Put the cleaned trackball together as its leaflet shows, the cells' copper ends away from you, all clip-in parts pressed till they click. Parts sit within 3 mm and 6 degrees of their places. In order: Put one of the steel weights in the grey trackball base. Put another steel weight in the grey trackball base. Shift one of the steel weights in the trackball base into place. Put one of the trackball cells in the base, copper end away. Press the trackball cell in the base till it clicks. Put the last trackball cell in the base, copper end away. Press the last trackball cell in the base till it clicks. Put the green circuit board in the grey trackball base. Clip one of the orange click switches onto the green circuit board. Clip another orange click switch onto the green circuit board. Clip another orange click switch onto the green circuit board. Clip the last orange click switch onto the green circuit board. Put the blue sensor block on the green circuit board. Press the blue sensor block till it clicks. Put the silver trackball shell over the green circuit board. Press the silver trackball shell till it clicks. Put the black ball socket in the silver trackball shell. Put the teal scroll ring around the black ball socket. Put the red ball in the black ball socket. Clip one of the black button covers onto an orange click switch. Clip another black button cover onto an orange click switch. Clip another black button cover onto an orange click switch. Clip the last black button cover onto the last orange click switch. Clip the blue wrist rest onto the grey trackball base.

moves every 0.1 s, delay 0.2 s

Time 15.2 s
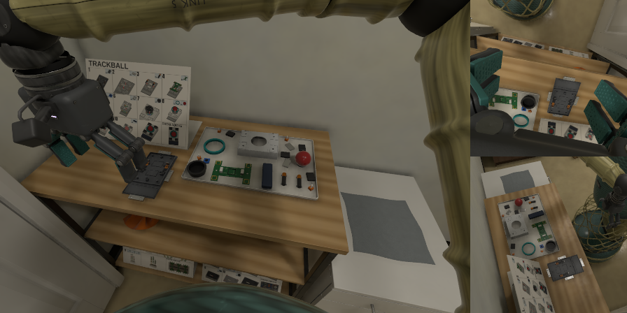C545 R440569317500600500404500530112e560507330

hold
B505500505
B518500517
B531501530
B535501535
R499501501 B529501528
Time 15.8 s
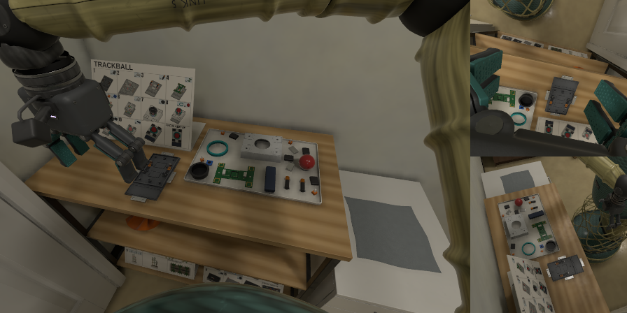C545 R440568317500600500404500530112e560507331

B516500515
R500498497
hold
hold
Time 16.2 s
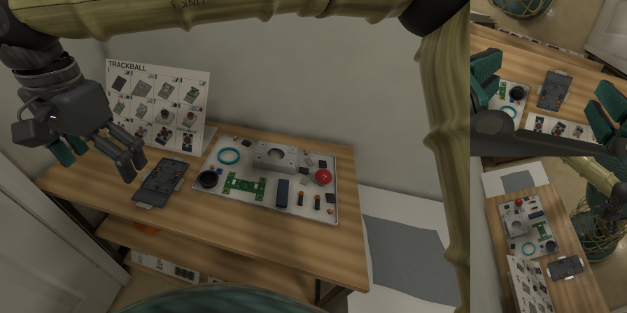C545 R440569317500600500404500530112e560507331

hold
hold
hold
hold
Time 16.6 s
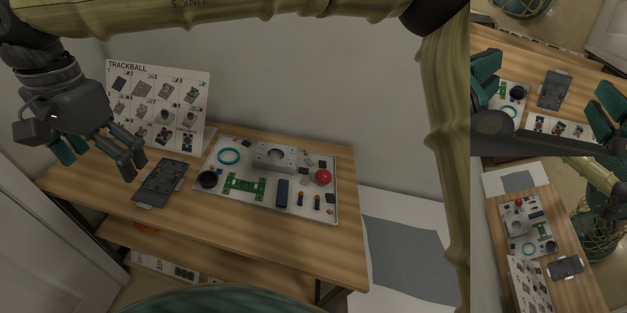C545 R440569317500600500404500530112e560507330

R501500503500501500500
R504500508500504500500
R508499513500507501500e511503501
R512500519501510502500e517506502
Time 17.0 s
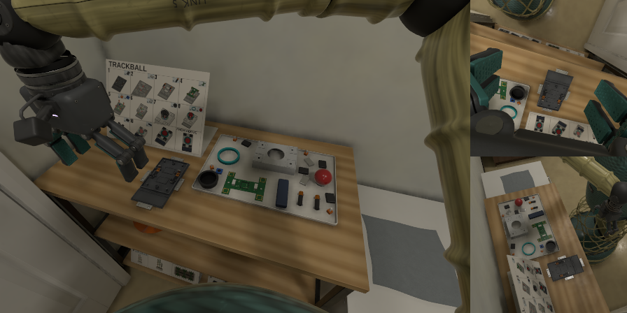C545 R440568318500600500405500531112e560507331

R516500525501513502500e521507501
R520500530501515501500e524508501
R524501533500517502500e528509500
R529503538500521502500e533510499
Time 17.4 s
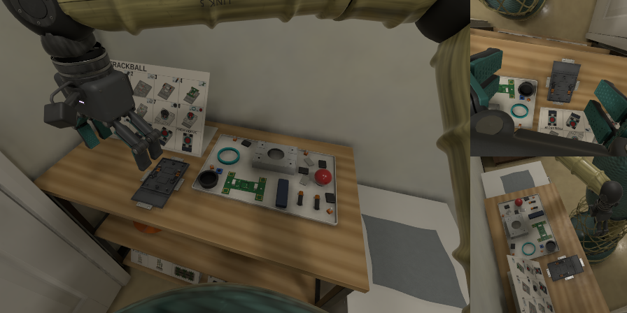C545 R446568327498600501411498546112e567509331

R535504541501523502500e535512499
R539505544501525502500e538514498
R543508545500526502500e540515496
R548511545500527502500e541517494
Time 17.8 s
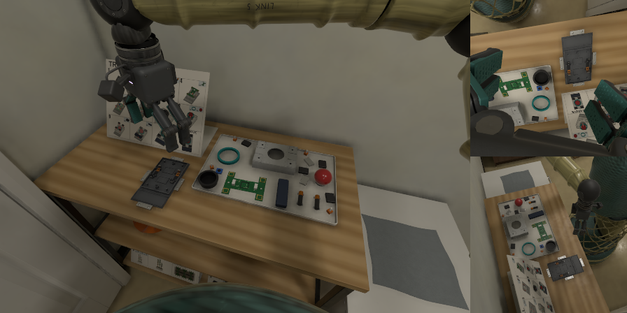C545 R459570344495600503430495571112e580514331

R552513545500529501500e542517492
R556516543499530501500e543519490
R559518541499530501500e543520488
R562521539499530501500e543521486
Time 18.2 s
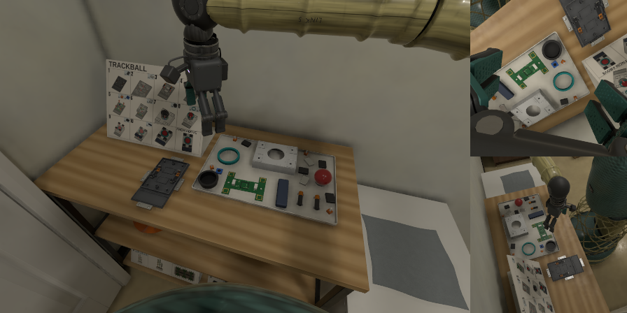C545 R481575363494600504466494594112e598522328

R564523535499530500500e541521485
R564524530499529499500e539521484
R565526527499529499500e538522483
R563527522498528499500e535520482
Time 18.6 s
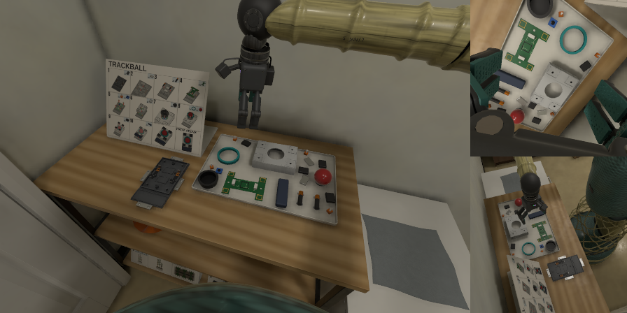C545 R512585380495600504516497599112e621533320

R562528518498526499500e533517480
R558527514498524499500e529516481
R553525510498522498500e527518482
R548523507499520498500e522515484
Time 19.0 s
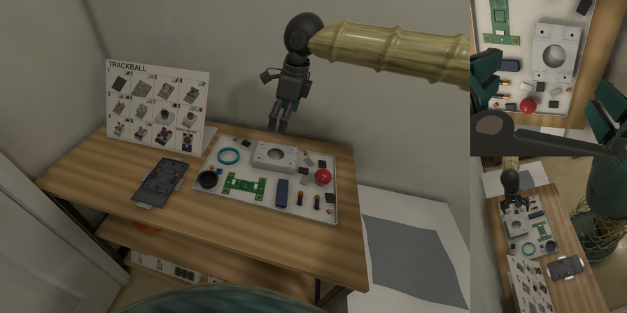C545 R535596388496600503549499587112e632540314

R543522505499518498500e520513484
R536518503499515499500e517512486
R529515501499512499500
R522512500499509499500
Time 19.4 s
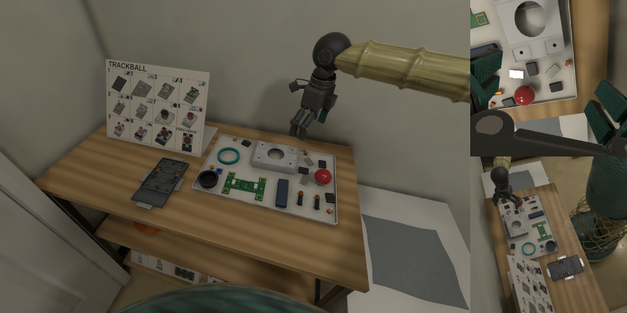C545 R555606391499600501572500570112e642547307

R515508500499506499500
R508504500
hold
hold
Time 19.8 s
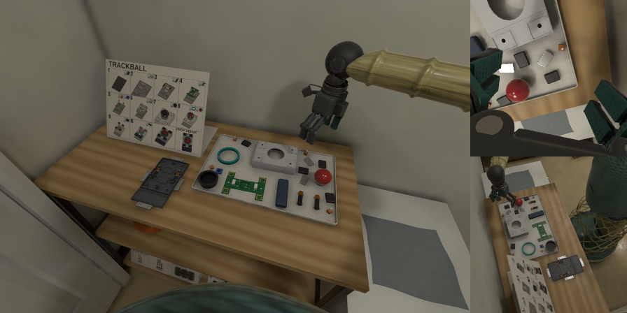C545 R565611391499600500580501560112e647550302

hold
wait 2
R499499500
hold
hold
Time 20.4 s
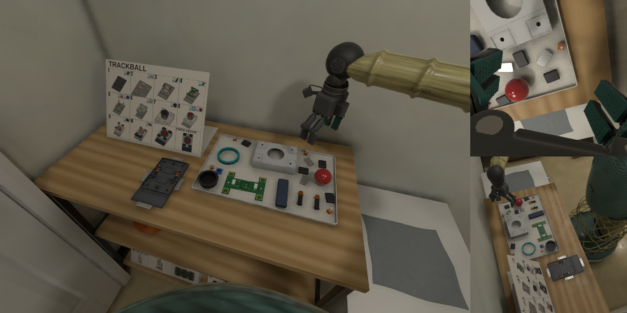C545 R564611391500600500580500560112e647550302

hold
R499498497497504498460
R499496494493508496460
R499499492490510494460
R500504493489511493460
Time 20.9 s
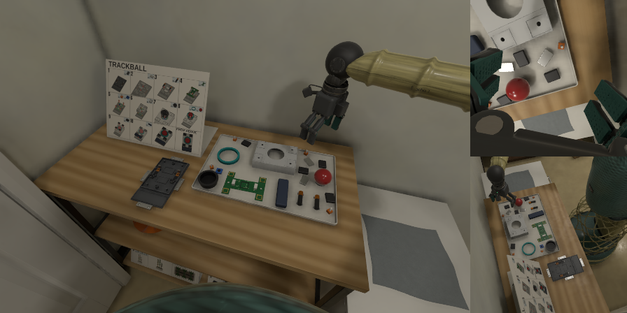C545 R564610390501600497582501557108e645548304

R500508495489512493460
R500510497489512494474
R499515498491509495500e489507513
R500520499494506496500e493511510
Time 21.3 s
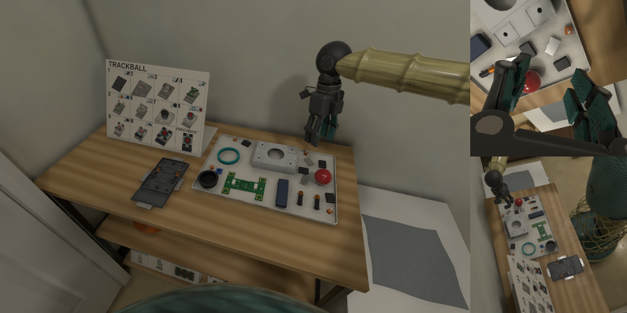C545 R564611387508598482590501544048e641546308

R500527500e496514508
R500530500
R499524500500500500500
R499515499
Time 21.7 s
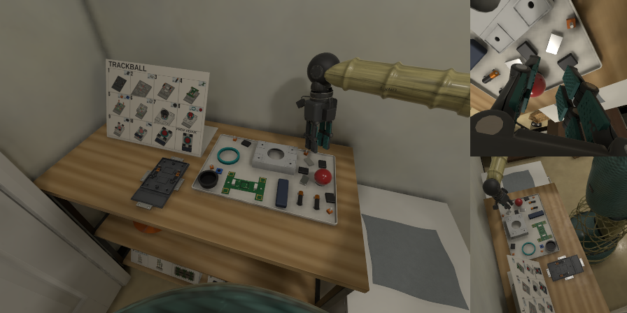C545 R564620387511595472594500535034e637550313

R500507500
hold
hold
hold
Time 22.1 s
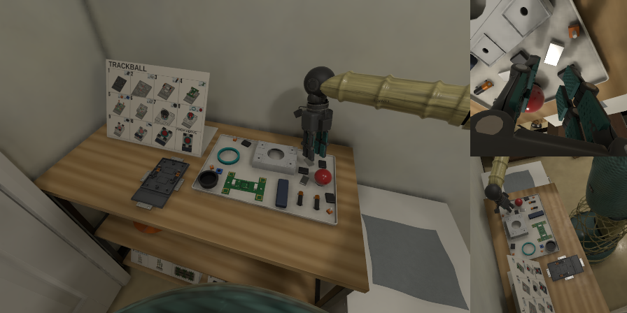C545 R564628387511595472594500535034e637554314

R500508500500501500497
R500517501500501500497
R500519501
R499514500
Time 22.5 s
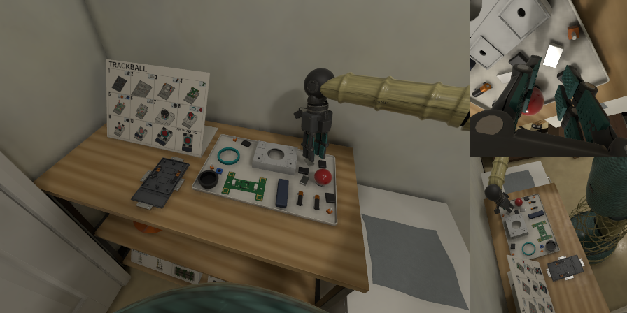C545 R564630387511595472594500534031e637554314

R499508499
hold
hold
R500499500500500500482
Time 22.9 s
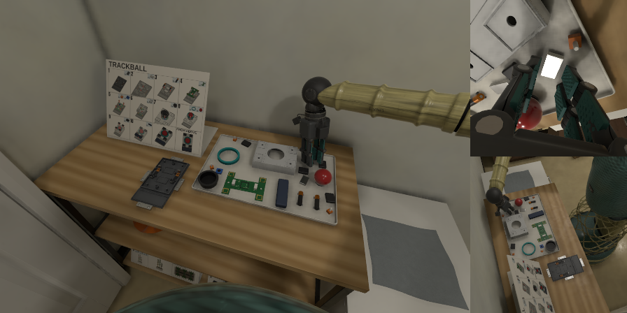C545 R564635387511595472594500534031e637557315

hold
hold
hold
hold
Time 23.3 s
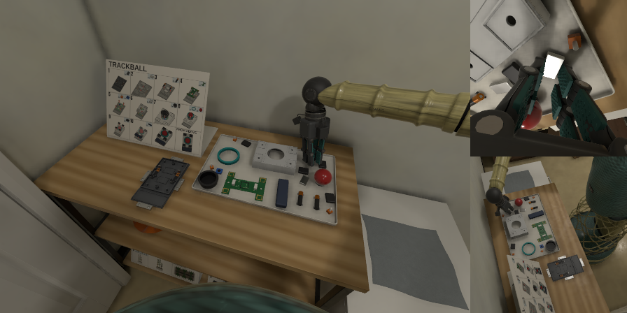C545 R564635387511595472594500534020e637557315

hold
R499491500501500500504
R499481500
R498473500
R495472499e498489499
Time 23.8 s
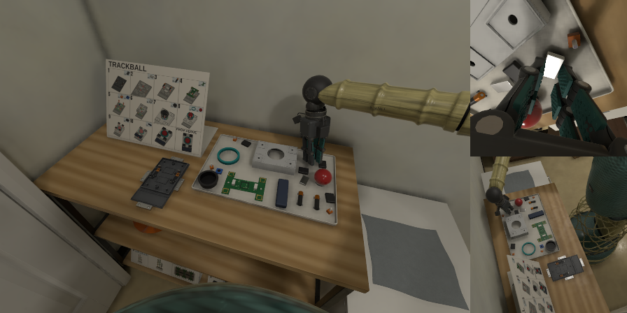C545 R564633387511596473594499534020e637557314

R482476499499499500500e491492506
R466484497499498500500e483493513
R453491497499495500500e475494520
R446495496500491500500e470496523
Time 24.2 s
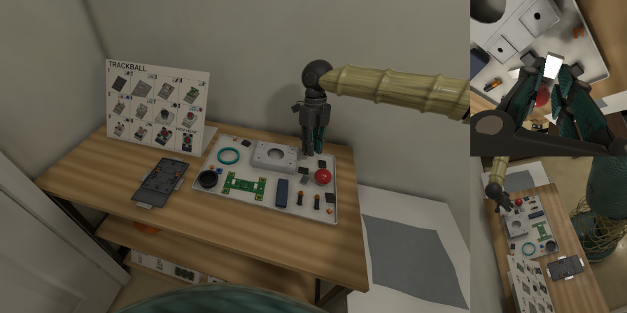C545 R557622386511596472593500536020e633551316

R445498496500489500500e467498524
R444500495500487500500
R444500496500486500500
R444500496500486501500
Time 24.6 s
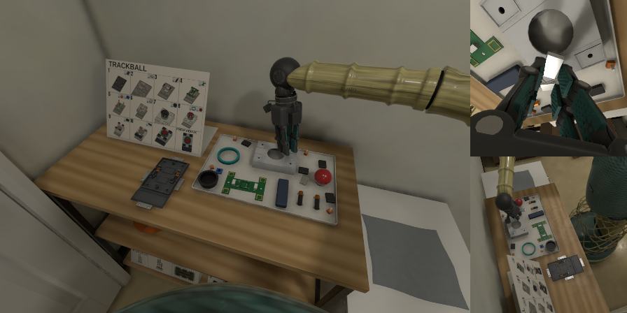C545 R537620385515595474588500547020e623550324

R445500496500486501500e461501521
R446500495501486500500e459501520
R445500495501486500500e456500519
R444499496500486500500e456501517
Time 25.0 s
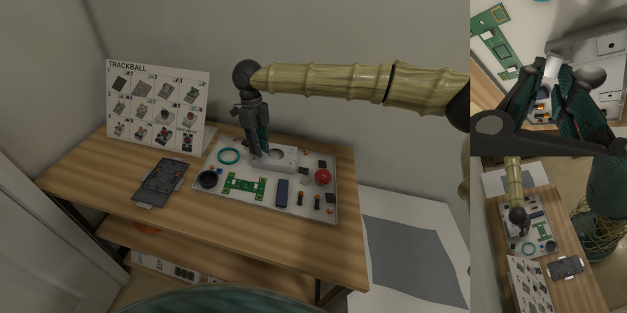C545 R513621384519595477576500565020e606549334

R444499496500486501500
R445500496500486501500
R445500496500486500500
R445500496501486500500
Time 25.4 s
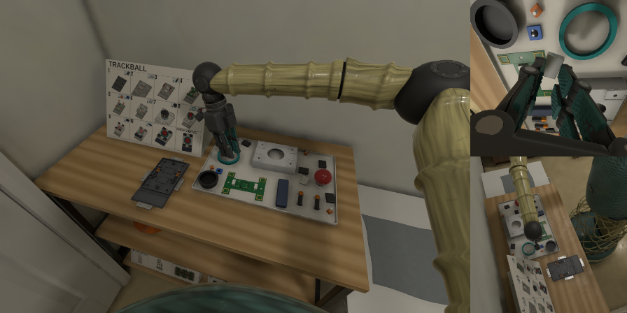C545 R489620382524595482561500579020e587549342

R444500495501486501500
R445500495500486501500
R445501496500487500500e449506504
R447504496501489500500
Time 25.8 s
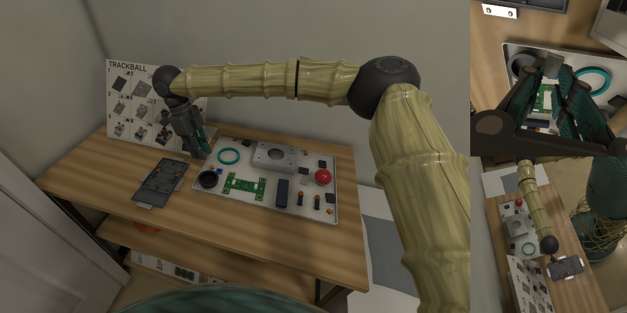C545 R465621381527595487543500590020e565549347

R454510496501493500500
R464514497501497501500
R479515499
R492513500
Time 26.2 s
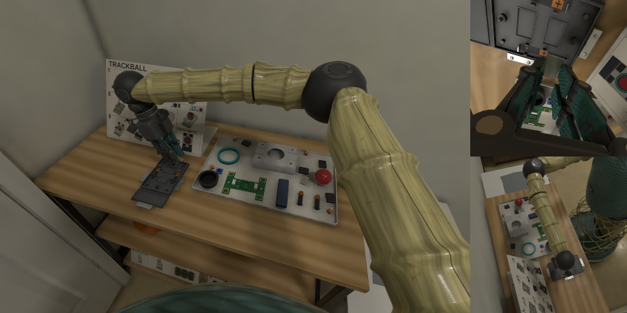C545 R444623379529595491530500595020e543552348

R498508500
R500503500500499500500
R500500500
R500500500500500500500
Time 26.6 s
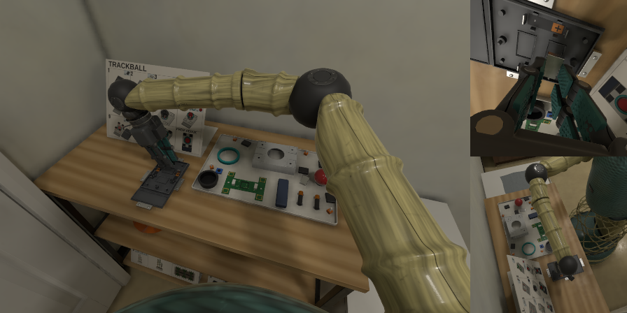C545 R440628379528596491530500595020e538555348

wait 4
R501499499
hold
hold
R500500500
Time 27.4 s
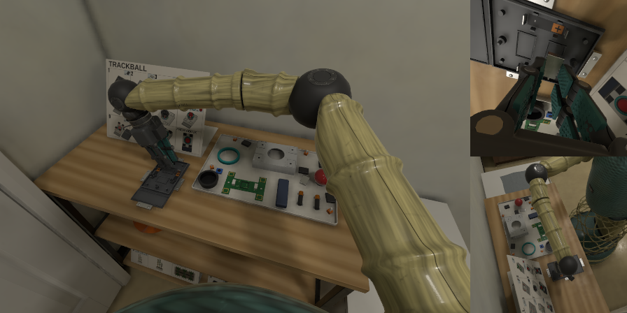C545 R440628379528596491530500596020e538555348

hold
R500501500
R500505501
R500510502501500500500
R500513501
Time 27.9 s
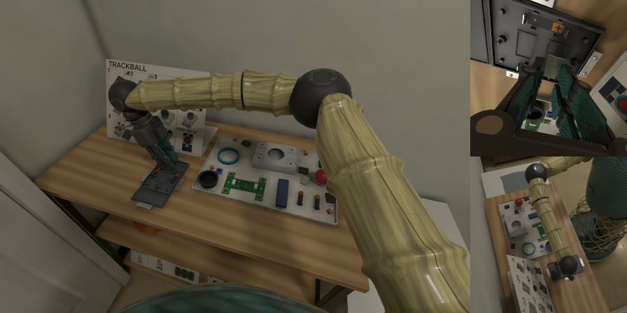C545 R440629379528596491530500596020e538555348

R500513500
R500511500
R500508500
hold
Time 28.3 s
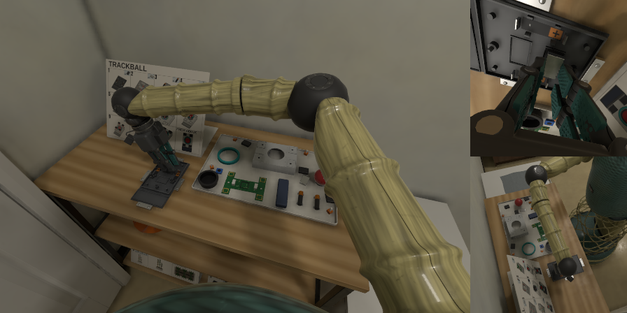C545 R440634379528596492530499596020e537557349

R501504500500501500500
hold
hold
R500500500500500500500
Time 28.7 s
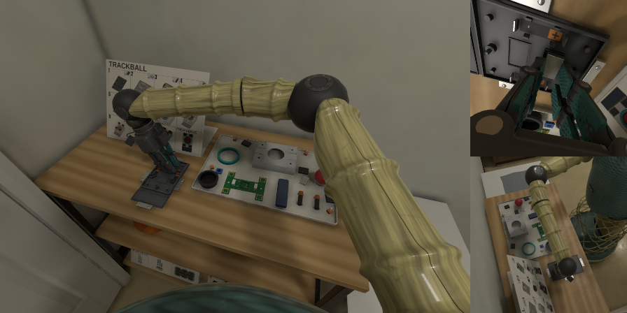C545 R440635380528596493530498595020e538558349

hold
hold
hold
R500500500500500500510
R500500500500500500505
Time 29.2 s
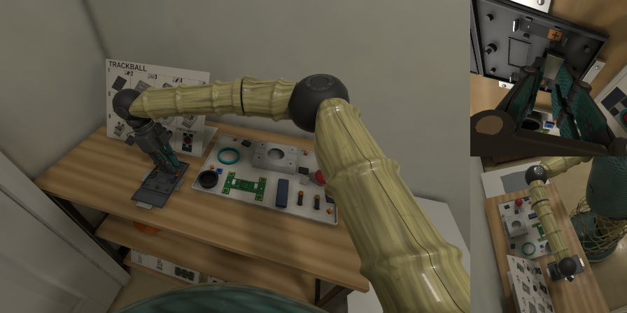C545 R440634379528596493530498595020e538558349

hold
hold
hold
R501495500
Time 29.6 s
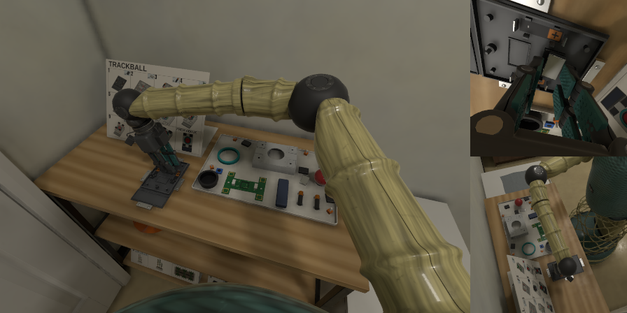C545 R440634379528596493530498595026e538558349

R501488500499500500500
R504485499
R508487499500500500509
R520490499500498500500
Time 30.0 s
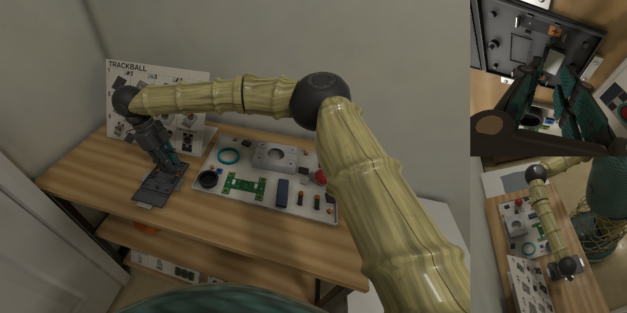C545 R441631379528596492530499595026e538557349

R535493498499495500500
R545495496499491502500
R549496495499486503500
R547496495498483503500
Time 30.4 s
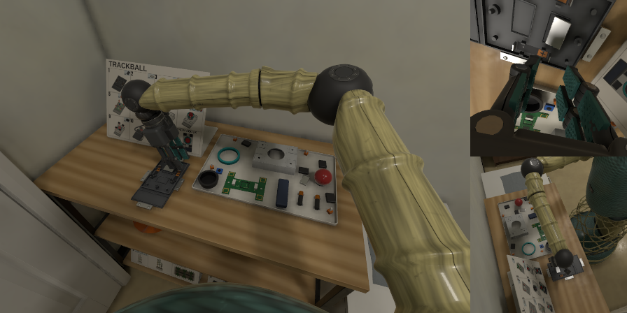C545 R451628378528596493525499597035e547553348

R543496496498482503500
R541497497498481503500
R541497497498481503500e548503491
R541497496497482503500e546505490
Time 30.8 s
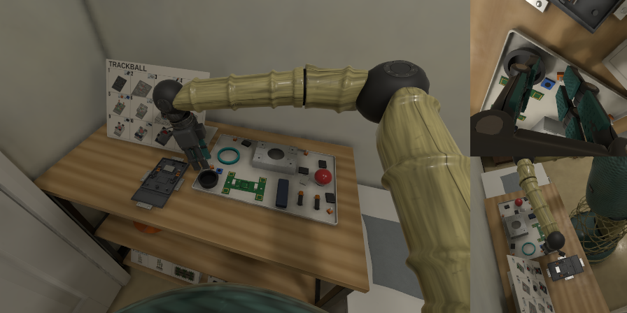C545 R473626376523597499496502600035e575551345

R541498496497482503500e548504487
R541498496498482503500e547503485
R541497496498482503500
R541497497498482503500
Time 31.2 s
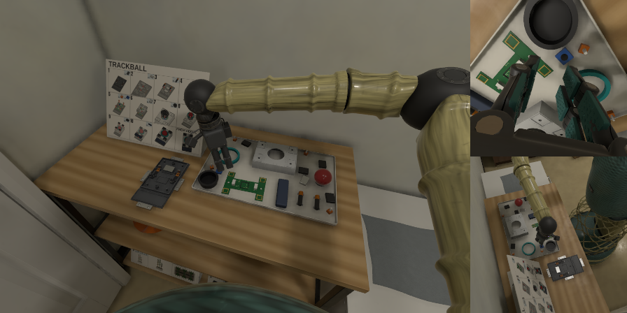C545 R489625375518598501472504596035e590552342

R541498497498482503500
R541497496498482503500
R541497496498482503500e544508476
R541497496498481503500e542510475
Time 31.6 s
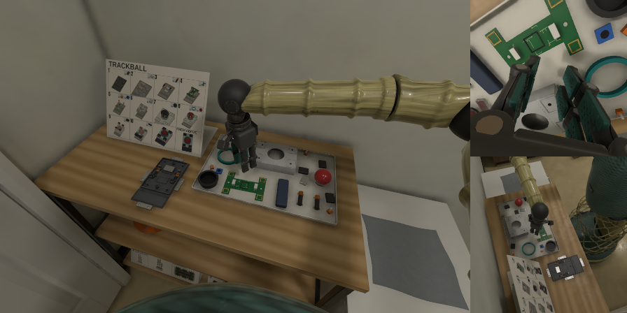C545 R508624373512599503444504583035e614553331

R541498496498482503500
R540497496498482503500
R540497496498482503500
R544497496498482503500e537509468
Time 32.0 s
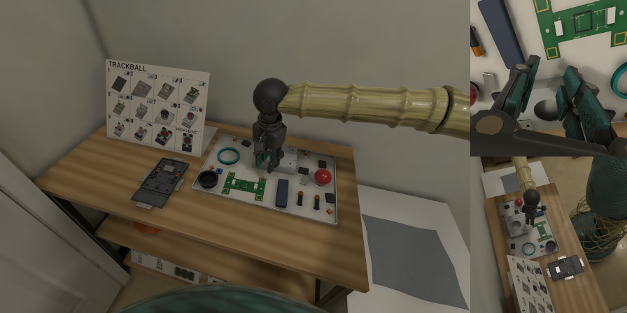C545 R524623371507600504426503567035e628556322

R546498496498483503500e537511466
R545499496498486503500e532508467
R540500496498490502500e526506471
R529503497
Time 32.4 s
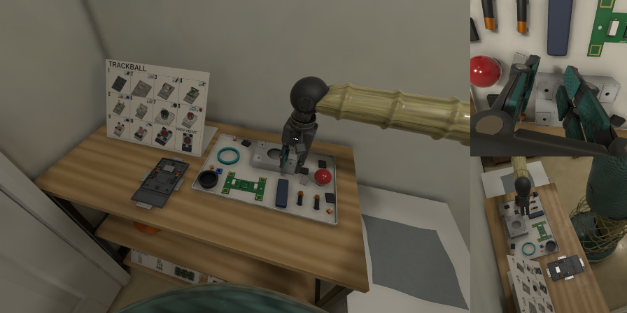C545 R543622369501600502411500545035e644560308

R518505498
R509504499500500499500
hold
hold
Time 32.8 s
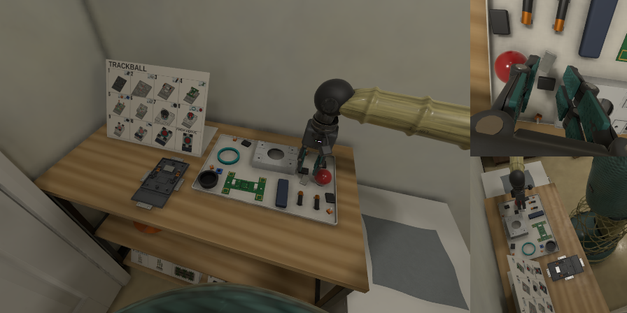C545 R554623368499600501408499539035e653562298

hold
hold
R499500500500500500473
hold
hold
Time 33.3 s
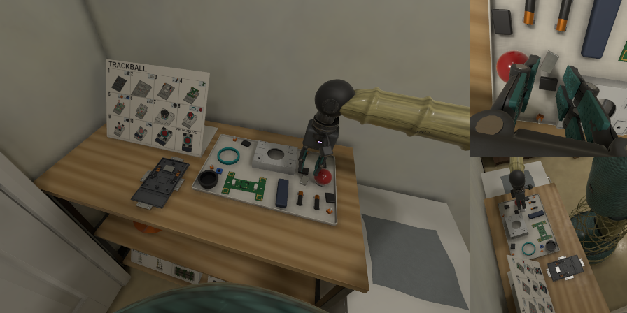C545 R554623368500600501408499540034e653562298

hold
R500500500
R500505499
R500511498
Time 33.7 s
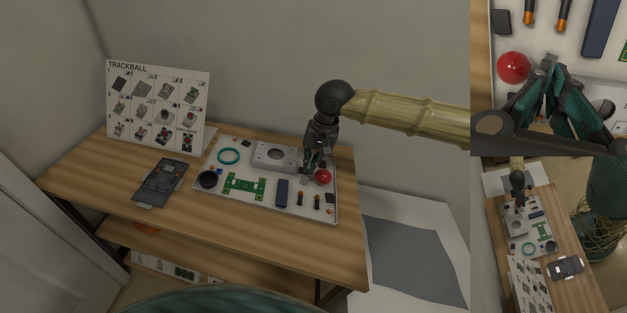C545 R554623368500600501408499539005e653562298

R499518497
R499523498
R500522499
R500518499e500512501
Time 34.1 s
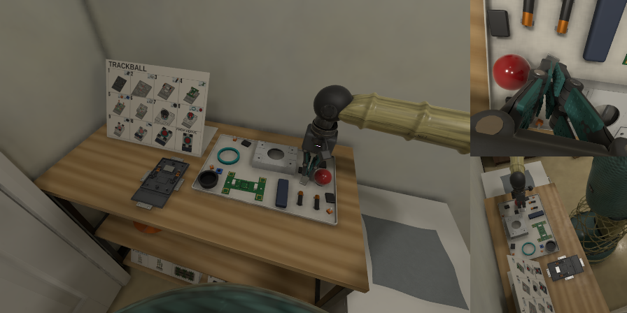C545 R554628367500600501408499540005e653564298

R500513499
R499509500
R499504500
hold
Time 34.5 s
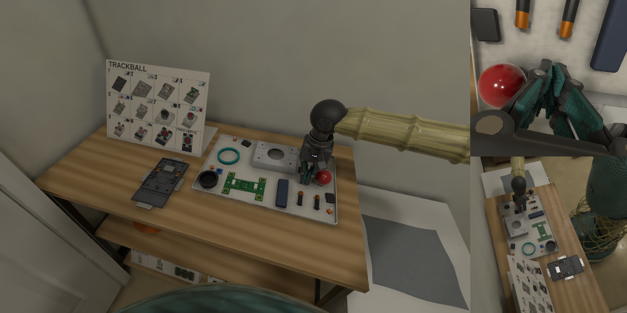C545 R554636367500600501408499539005e653569298

R498502497
R496502494
R495502493
R495502493
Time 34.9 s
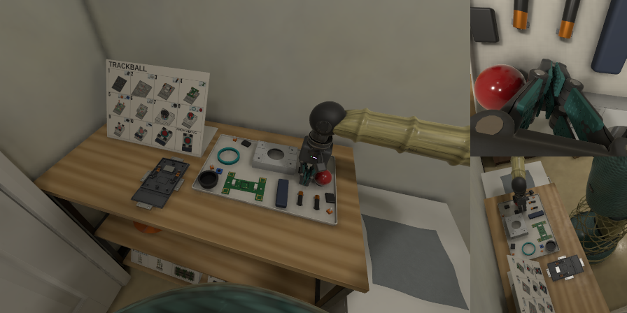C545 R554637367500600501408499539005e653569298

R495502492
R494501492
R496501495
R498501498
